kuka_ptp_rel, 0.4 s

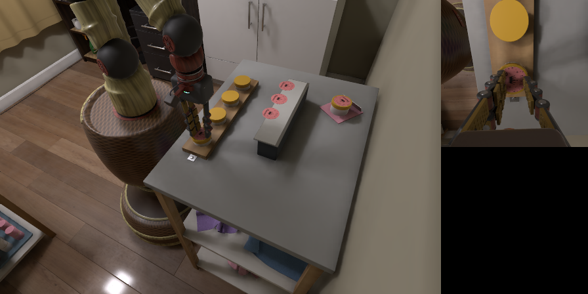R joints 36 -18 32 117 0 49 -104, 326 -216 67, 0 0 -100, 93 -38 0, 30. Torso joints 32. Base. Camera 476 -729 601, -12 64 -76, 99 10 -7

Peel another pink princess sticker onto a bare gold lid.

PTP_REL {A1 -4.71, A2 -1.06, A3 -1.51, A4 -1.43, A5 1.06, A6 -0.18, A7 4.10}
GRIP(47.9)
